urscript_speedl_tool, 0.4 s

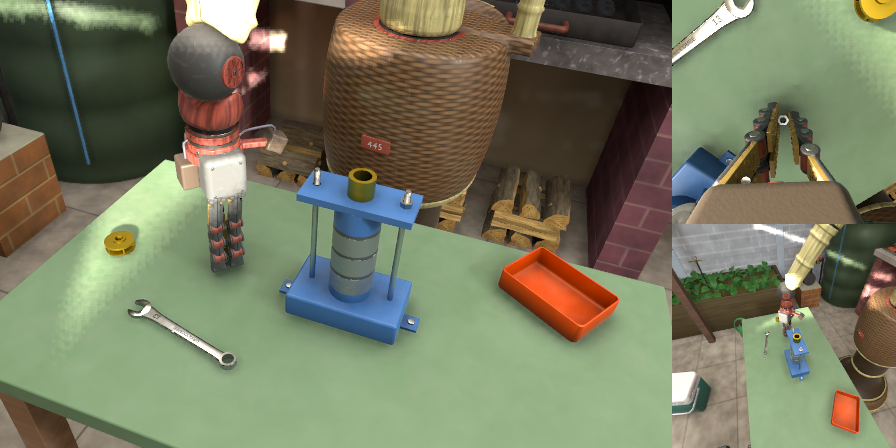R -126 523 590, 1 100 0, -47 0 88, 12. Camera 547, 4 62 79, 100 -6 0

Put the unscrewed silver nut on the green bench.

speedl(in_tool([0.001, -0.005, -0.001, 0.00, 0.00, 0.00]), a=5)
rq_move(237)
